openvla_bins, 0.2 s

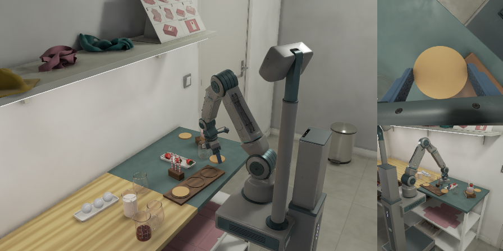R 156 173 1887, 27 85 46, 22 41 -89, 83. Base. Camera 1015, -2 -91 -42

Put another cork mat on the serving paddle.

107 143 102 129 133 130 182 128 128 128
